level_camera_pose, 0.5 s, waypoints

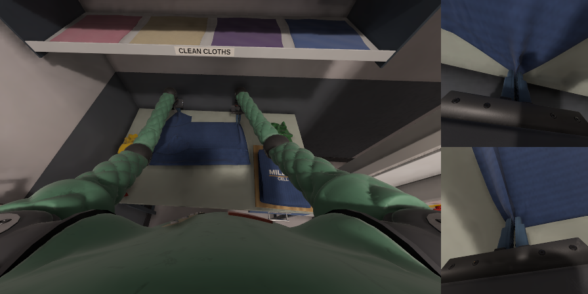R 133 847 738, 0 92 -40, -100 1 1, 5. L -330 846 857, 0 96 27, -100 0 1, 4. Base. Head 0 58. Camera 1663, 0 85 52, 100 0 0
R533712435500592460400501501005 L417712464500596527400500501004 B500500500 E500500

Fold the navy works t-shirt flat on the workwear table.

R533708431500596471400501501007 L417702457500597526400500501006 E500499
